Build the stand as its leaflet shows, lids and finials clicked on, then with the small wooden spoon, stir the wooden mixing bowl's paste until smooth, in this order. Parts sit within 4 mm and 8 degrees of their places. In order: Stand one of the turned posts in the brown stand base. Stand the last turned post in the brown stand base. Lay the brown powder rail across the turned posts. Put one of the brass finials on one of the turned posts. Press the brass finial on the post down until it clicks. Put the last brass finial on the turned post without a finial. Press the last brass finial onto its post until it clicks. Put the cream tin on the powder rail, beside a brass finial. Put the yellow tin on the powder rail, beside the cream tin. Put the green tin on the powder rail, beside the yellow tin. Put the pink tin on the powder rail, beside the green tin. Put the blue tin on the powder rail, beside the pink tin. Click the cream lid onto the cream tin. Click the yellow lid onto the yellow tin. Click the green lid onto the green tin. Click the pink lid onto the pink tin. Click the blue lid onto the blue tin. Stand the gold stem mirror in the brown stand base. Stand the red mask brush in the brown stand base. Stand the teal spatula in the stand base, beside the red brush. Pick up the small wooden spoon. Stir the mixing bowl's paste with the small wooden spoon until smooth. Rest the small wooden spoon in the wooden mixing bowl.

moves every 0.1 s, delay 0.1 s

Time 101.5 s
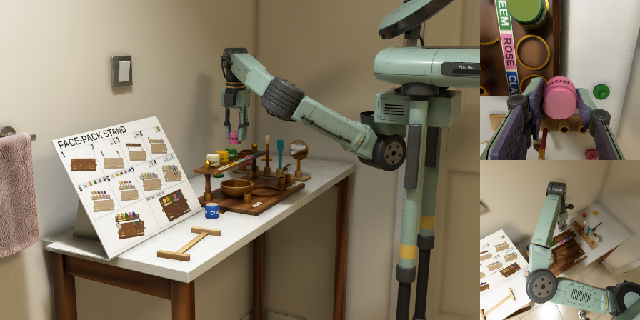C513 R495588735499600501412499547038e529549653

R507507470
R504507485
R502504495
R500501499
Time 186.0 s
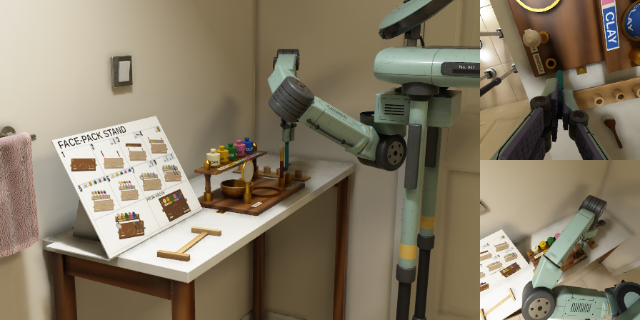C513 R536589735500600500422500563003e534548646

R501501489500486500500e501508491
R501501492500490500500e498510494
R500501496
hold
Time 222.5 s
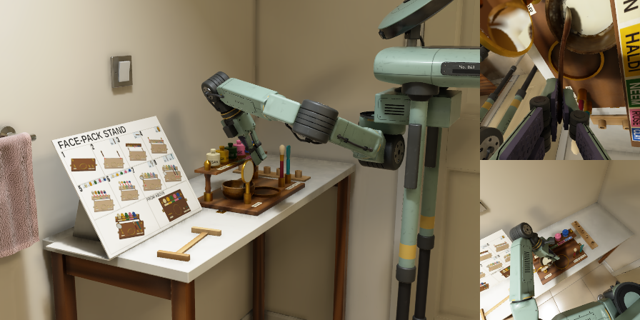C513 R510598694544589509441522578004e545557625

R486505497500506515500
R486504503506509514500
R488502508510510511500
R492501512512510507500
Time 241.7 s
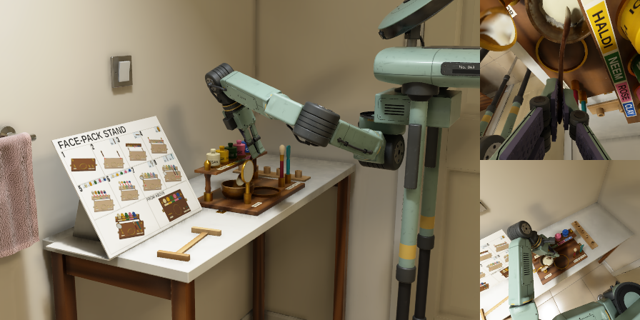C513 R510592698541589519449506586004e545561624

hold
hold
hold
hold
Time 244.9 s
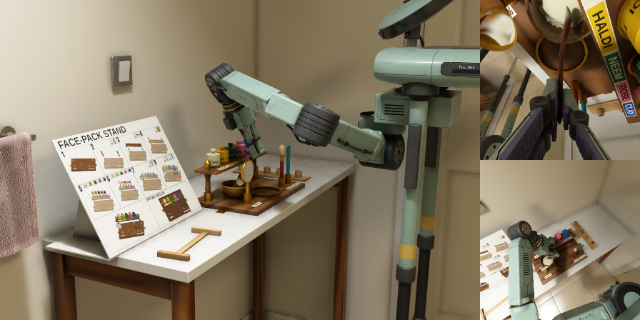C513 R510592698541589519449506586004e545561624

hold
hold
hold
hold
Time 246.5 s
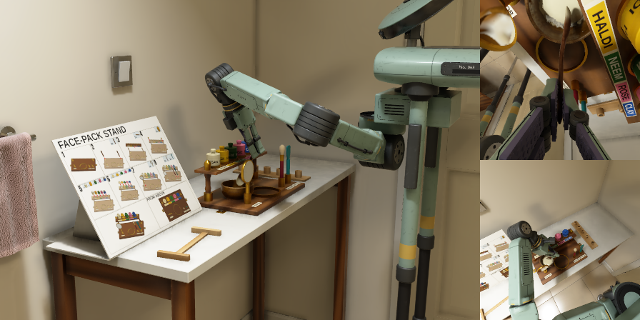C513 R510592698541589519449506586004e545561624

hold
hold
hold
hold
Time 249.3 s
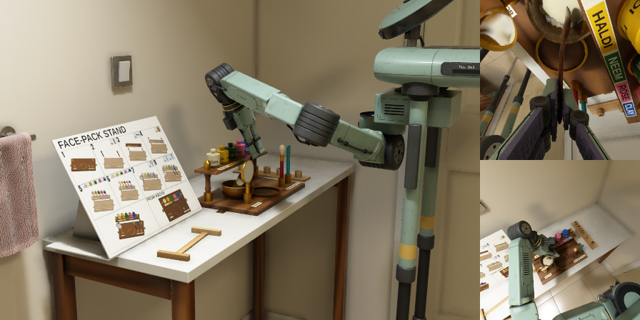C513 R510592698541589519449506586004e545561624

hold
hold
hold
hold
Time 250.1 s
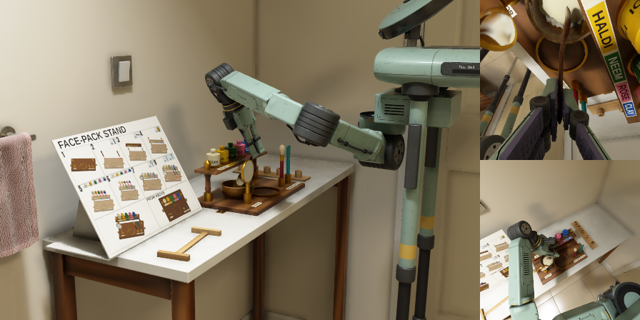C513 R510592698541589519449506586004e545561624

hold
hold
hold
hold
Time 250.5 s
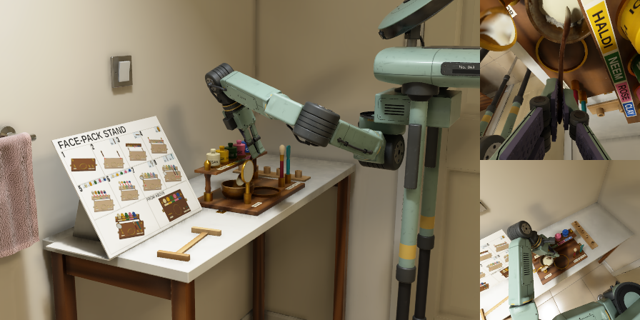C513 R510592698541589519449506586004e545561624

R495513497498500505500
R490524494496500510500
R489521497499502510500
R492507502504504507500
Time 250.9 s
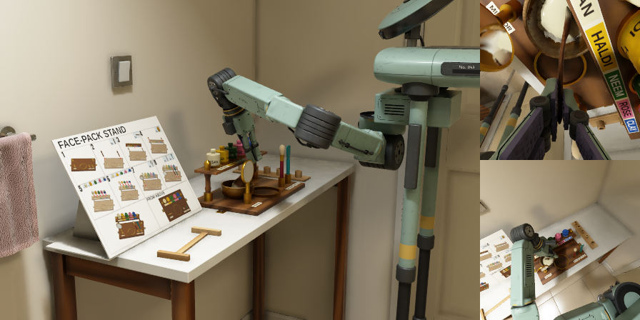C513 R507599697533593516449503586004e546563622

R497499508510507504500e501510495
R502497510512507500500
R508496508511505493500
R513494503507502487500
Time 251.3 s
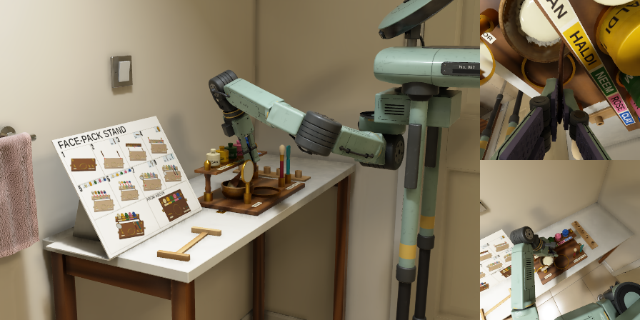C513 R507598700535590526456490590004e545568620

R513493498498496484500
R511495494489491484500
R506499490482488489500
R503503488479488495500
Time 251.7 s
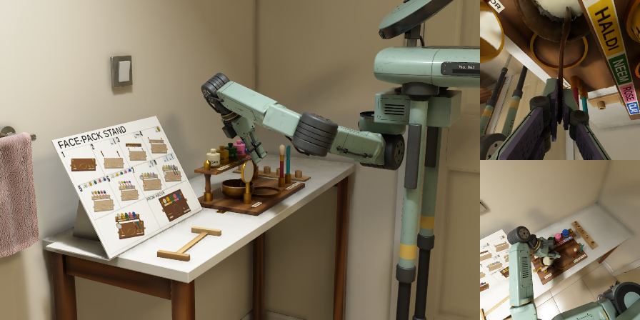C513 R511597698550584522447509584004e544565623

R497505486481492503500e505474507
R491507488487498510500e508480503
R487507492495502514500
R486506497501506515500
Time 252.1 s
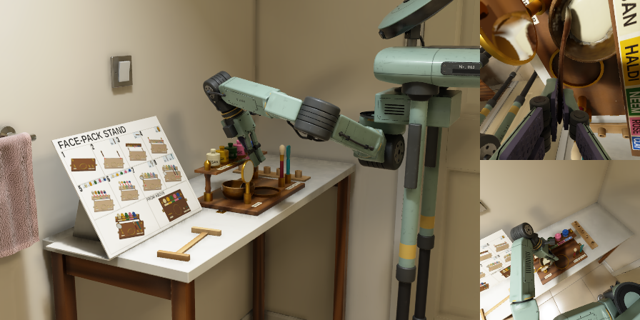C513 R509599693540591508441519578004e546557624

R486503503506508513500
R489502508509509511500
R493501512511509507500
R498499513513510503500
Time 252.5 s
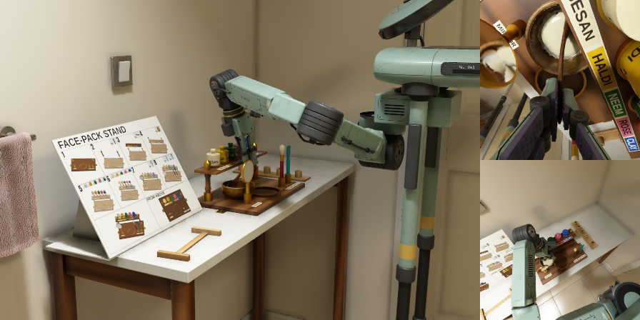C513 R504600696526595514449501586004e547561622

R503497513514509499500
R508496511513507495500
R513494507509504490500
R515492503505501485500
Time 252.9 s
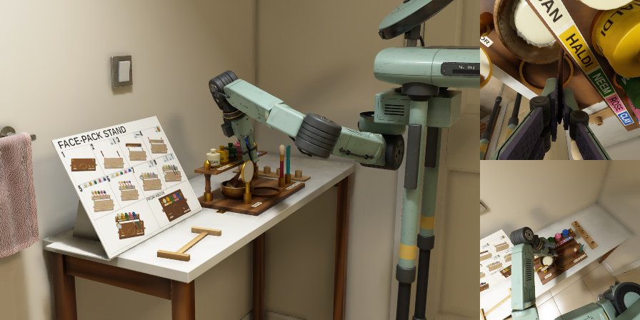C513 R507598700534590527457489590004e545568620

R514493497497495483500
R511495492489490484500e497483508
R507499489482488489500e500473510
R503502488479488495500
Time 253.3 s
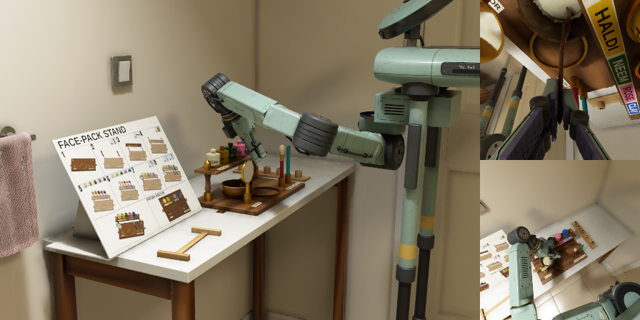C513 R511596698549584522447509584004e544563623

R497506487481492503500
R491507488487497510500
R487507492494503514500
R486506497500506515500
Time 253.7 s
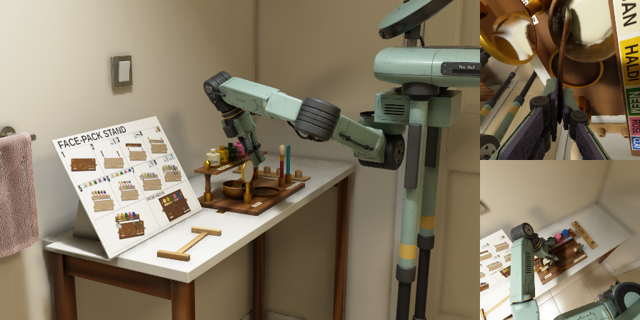C513 R509599693539592508441519578004e546557624

R486504503505508513500
R488502507509509511500
R492500512512510507500
R498499513514510503500
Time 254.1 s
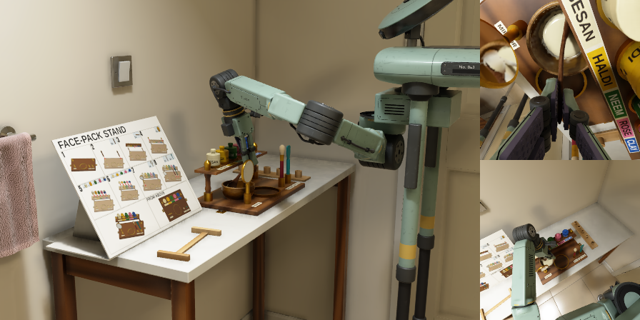C513 R504600696526596514449502586004e547561622

R504498514514509499500
R509496511513507495500e498515496
R513494506508503490500
R513493500502499487500
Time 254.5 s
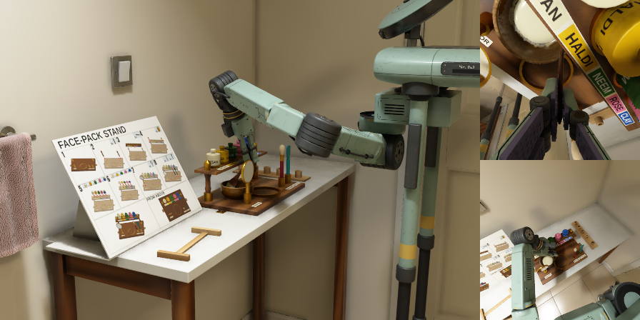C513 R507599700534590527457490590004e546567620

R509495499499498490500
hold
hold
hold
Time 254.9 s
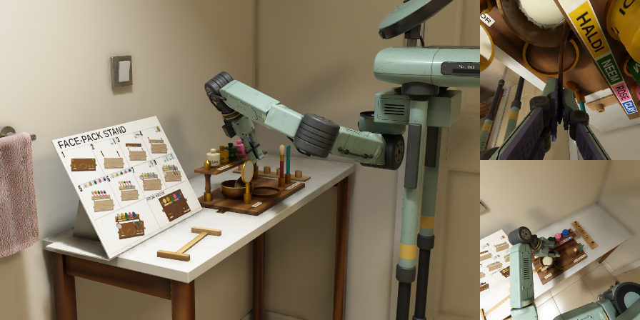C513 R509597700541587526455494589004e545567621

hold
hold
hold
hold
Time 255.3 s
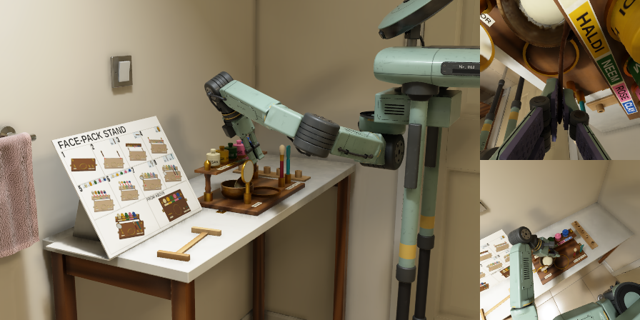C513 R509597700541587526455494589004e545567621

hold
hold
hold
hold
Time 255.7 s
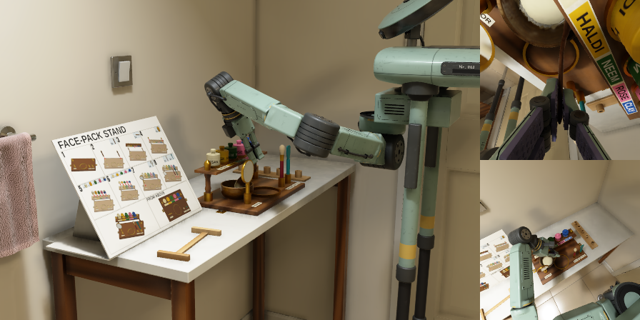C513 R509597700541587526455494589004e545567621

hold
R505498497496496493500
R508496495491492487500
R507498492485489488500
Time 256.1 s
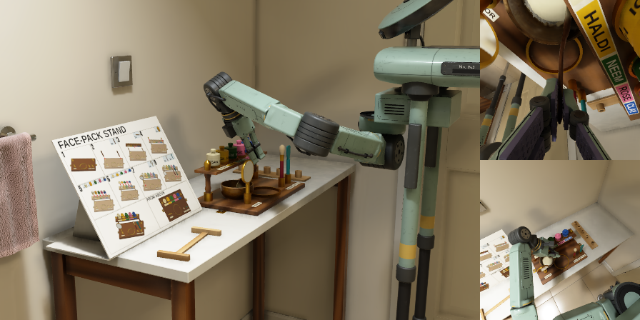C513 R511596699547585524450504586004e544565622

R503503489481490495500
R497506487482493503500
R491507488488497510500e508482502
R487507492494502514500
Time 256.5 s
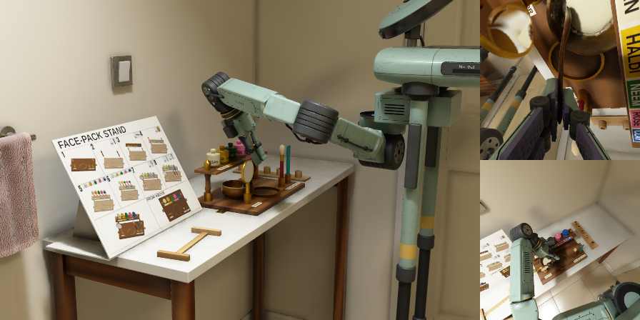C513 R510598694544589509441521578004e545558625

R486505497500506515500
R487503503506508513500
R488502507509509511500
R493501511512509507500
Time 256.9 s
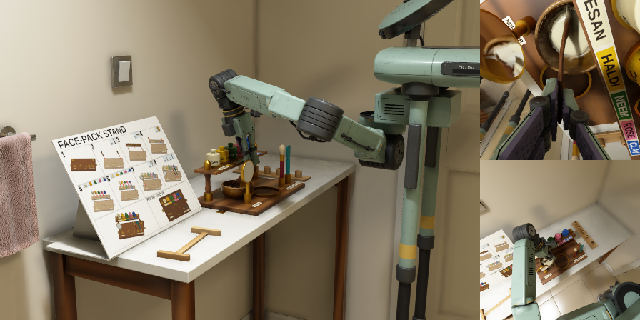C513 R505600694528595511446506584004e547559622

R498499514513510503500
R504498513514509499500
R508496512513507495500
R512494507510504489500
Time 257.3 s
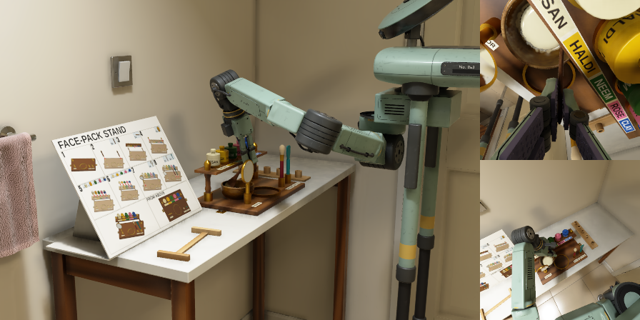C513 R505599700530592525457490590004e546567620

R515492502505501485500
R514493497497495483500e497493505
R511495493488491484500
R507498490481488488500
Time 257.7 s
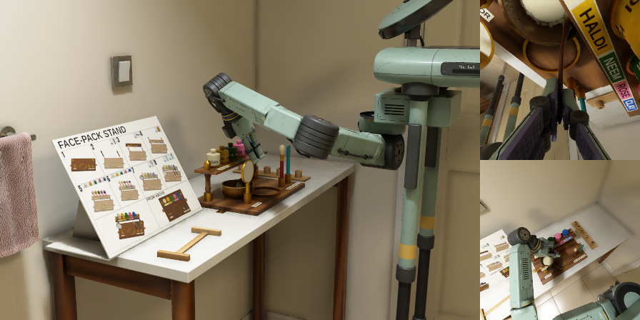C513 R511596699548584525451502587004e544565622

R503503488479488495500
R497506487482492504500
R491507488488498511500
R487507491494502514500
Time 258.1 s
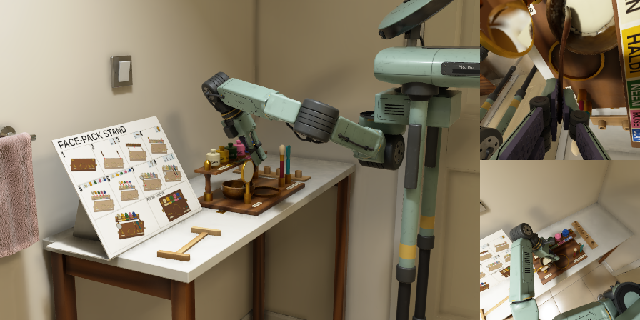C513 R510598694544589509441521578004e546557625

R485506497500506514500
R486504503506508513500
R488502508509509511500e503509493
R493500511512509507500e501513493
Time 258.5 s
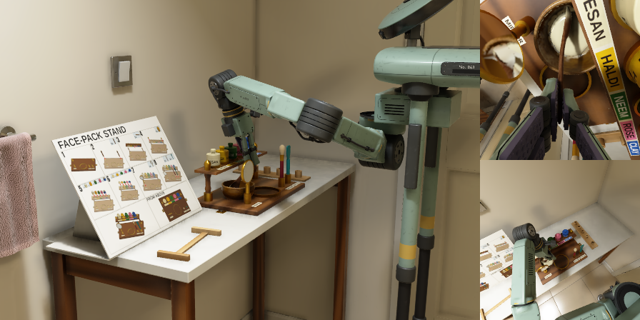C513 R504600695528595511446506584004e547559622

R498499513513510503500e498517494
R504498513514509499500e497519495
R509496512513507495500
R513494507509503490500
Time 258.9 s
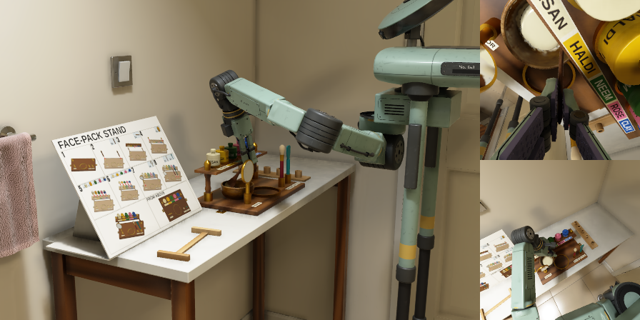C513 R505599700530592525457490590004e546566620

R514493501503499486500
R511495495494495487500
R507499492488492490500
R504501491485490494500
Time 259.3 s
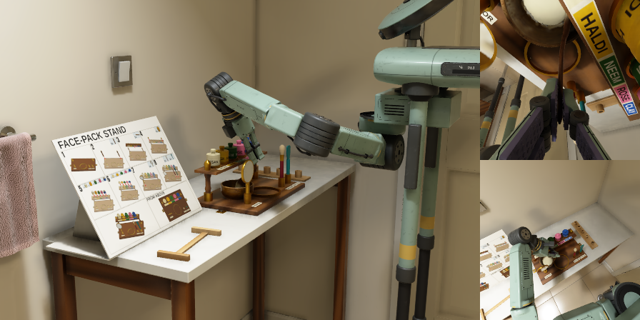C513 R510597699544587523451502587004e545565622

R501503491485491497500
R497504491488494502500
R494505493491498506500
R492504495496501509500e505492499
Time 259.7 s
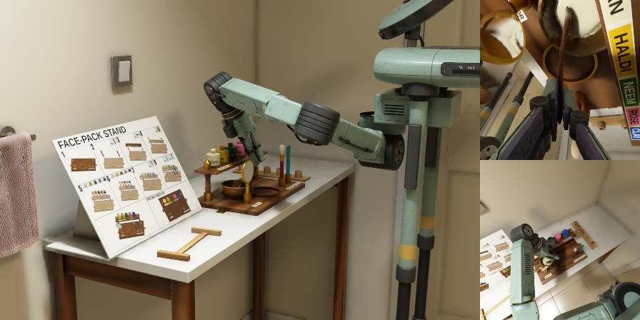C513 R509599695541590512443516581004e546559624

R491503499501504510500e505497497
R492502502504505509500
R494502505506506507500
R497500506508506504500
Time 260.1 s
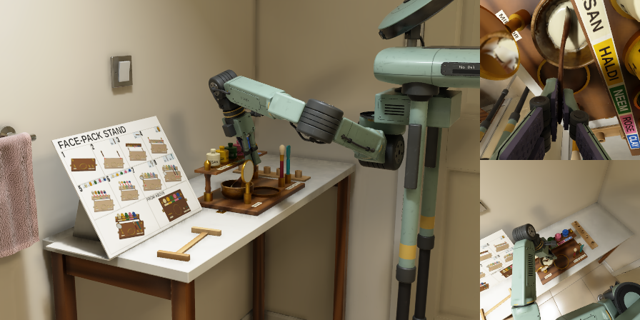C513 R506600696531594513447506584004e547559622

R499499507508506501500
R502498507508504498500
R505497506507503497500
R507496504505501494500
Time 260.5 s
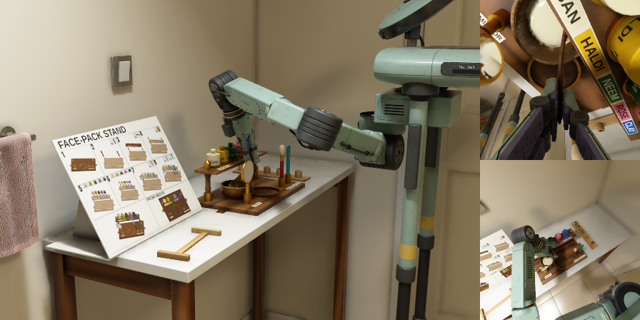C513 R507599698533592521452497588004e546564621

R507496501502500493500
R504498501500499495500
R502499500
hold
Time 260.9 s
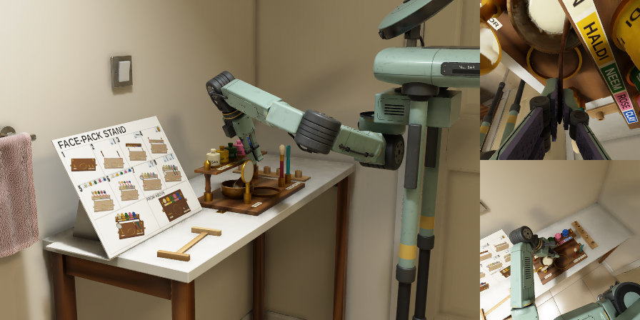C513 R509598699538589523452499587004e546565621

hold
hold
R501500498497498497500
R503500496494496496500
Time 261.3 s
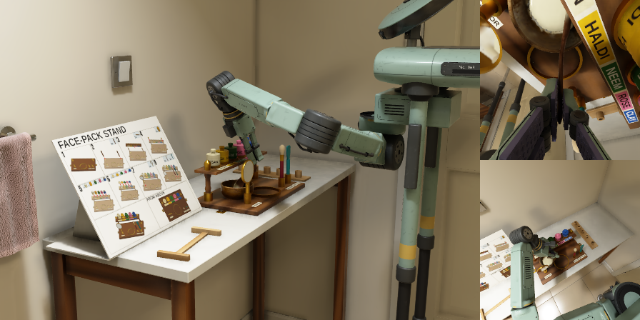C513 R509598698539589522451500587004e546564621

R502500495492495497500
R500501495492495499500
R497502495494497502500
R496503497496500504500
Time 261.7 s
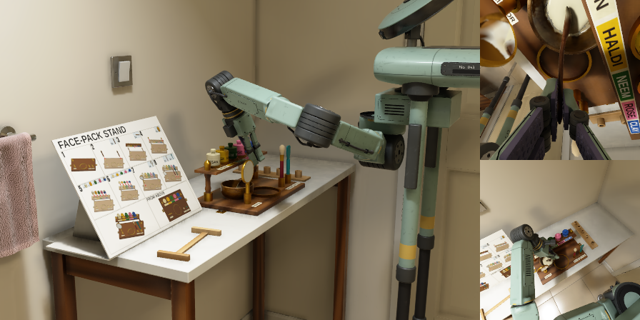C513 R509598696540590515445510583004e546561623

R496502499499501505500
R496502500501502504500
R497501501502502504500e503500497
R498501502503502503500
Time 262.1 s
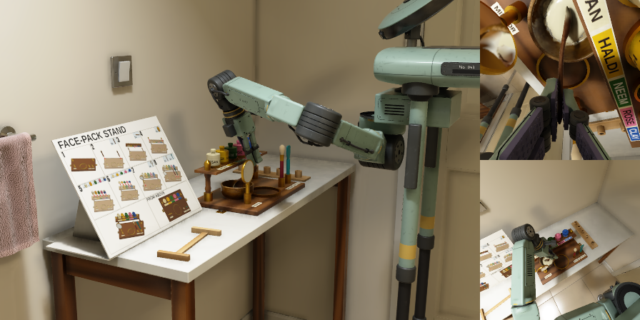C513 R507599696535593515447507585004e546561622

R498500502503502502500
R498500503504503501500
R500499504505503500500
R502499504505503499500
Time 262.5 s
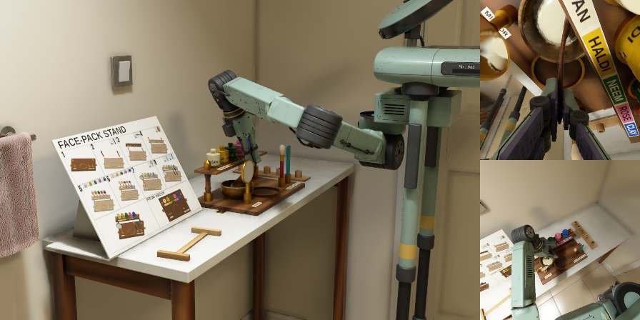C513 R507599698534592518450501587004e546562622

R504498503505502497500
R505497503503501495500
R506497500499498493500
R506497498495496492500
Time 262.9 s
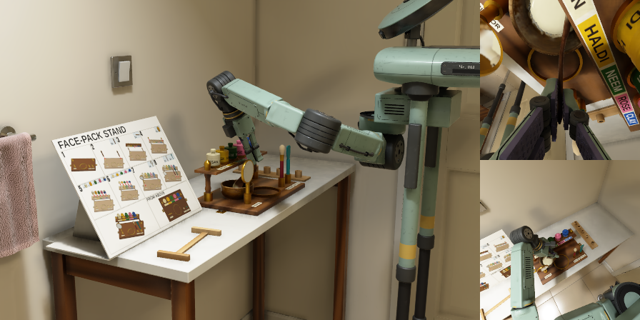C513 R509598698539589521451501587004e545564622

R504499495492494494500
R501501494491494498500
R498503494492496502500
R495503495495499506500e504490501
